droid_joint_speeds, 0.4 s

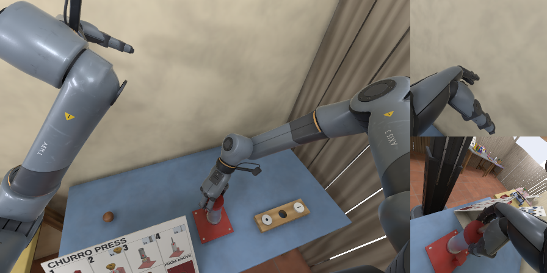R joints 79 53 -121 92 -33 42 63, 403 -98 1056, 1 -1 -100, -59 81 -1, 51, tips 16 14 124, 27 82 124, 6 81 124, -13 40 60. L joints 43 31 -23 129 0 -99 110, 599 129 1535, 74 -45 -50, -58 -80 -13, 96, tips 17 13 122, 29 -106 123, 6 -107 125, -18 -107 121. Torso joints 942. Base. Camera 128 -16 1696, 67 -11 -74, -17 -99 0

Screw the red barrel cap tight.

[-0.05, 0.43, -0.24, 0.80, 0.28, -1.76, 1.20, 0.62, 0.000, 0.000, 0.000, 0.000, 0.000, 0.000, 0.000, 0.000, 0.000, 0.000, 0.003, -0.004, 0.00, 0.00, 0.00, -0.01, 0.00, 0.00, 0.00, 0.00, 0.000, 0.000, 0.000, 0.000, 0.000, 0.000, 0.000, 0.000, 0.000, 0.000, 0.000, 0.000, 0.000, 0.000, 0.000, 0.000]
